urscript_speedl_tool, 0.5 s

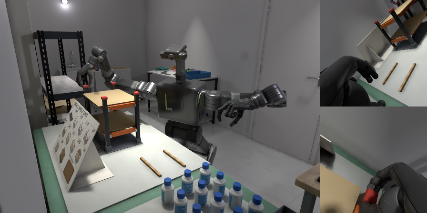R -468 278 1328, -1 100 1, -88 0 -48, 22, tips 15 27 125, 24 63 126, 6 64 126, -10 40 62, -21 39 56. L 295 355 905, -43 90 2, 90 43 -7, 44, tips 15 -17 124, 24 -76 126, 7 -76 125, -10 -40 66, -21 -39 59. Base. Camera 598, 0 30 95, 100 0 0

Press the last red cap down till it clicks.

speedl(in_tool([-0.001, 0.002, -0.002, 0.00, 0.00, 0.00]), a=5) # right
rq_move(234) # right
set_thumb([-0.002, -0.015, 0.004]) # right
set_index([0.001, 0.003, 0.001]) # right
set_middle([0.000, 0.006, 0.003]) # right
set_ring([0.000, 0.002, -0.003]) # right
set_little([-0.001, 0.002, -0.004]) # right
speedl(in_tool([0.000, -0.001, 0.001, 0.00, 0.00, 0.00]), a=5) # left
rq_move(136) # left
set_thumb([0.000, 0.000, 0.000]) # left
set_index([0.000, 0.000, 0.000]) # left
set_middle([0.000, 0.000, 0.000]) # left
set_ring([0.000, 0.000, 0.000]) # left
set_little([0.000, 0.000, 0.000]) # left
set_base([0.000, 0.000, 0.000])
